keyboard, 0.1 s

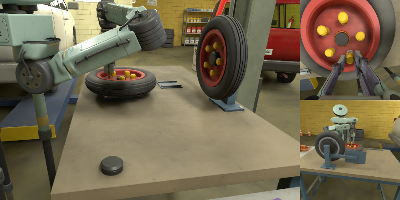R -177 227 988, 0 100 0, 2 0 -100, 24. Base. Camera 357, 1 35 93, 100 -3 0

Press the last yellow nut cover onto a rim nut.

> a1 f3 s1 x11
